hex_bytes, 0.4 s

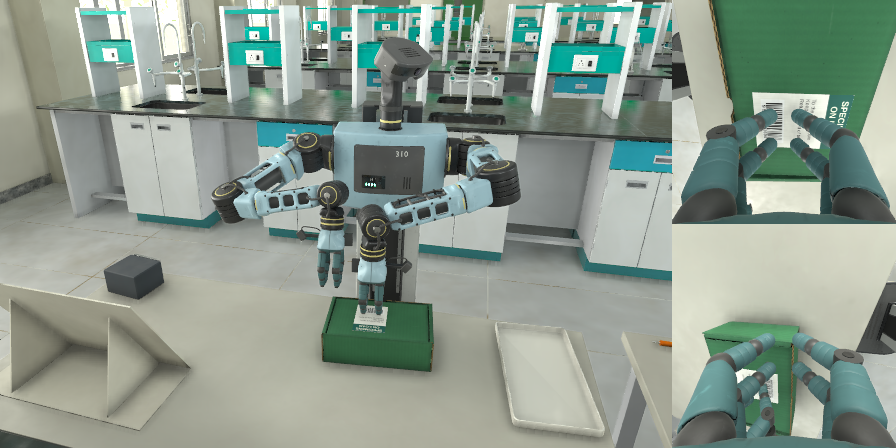R -19 641 1116, -4 97 -24, 14 24 96, 17, tips 18 -17 131, 19 17 131, -19 17 131, -19 -17 131. L 81 668 1038, 0 100 0, -15 0 -99, 14, tips 19 15 132, 19 -15 131, -19 -15 131, -19 15 131. Base. Camera 771, 0 40 92, 100 1 0

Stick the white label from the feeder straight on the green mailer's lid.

7FB8037FE800800800D848008008008008008008008008008008008008017AF8CB800800800E1B800800800800800800800800800800800800800800800
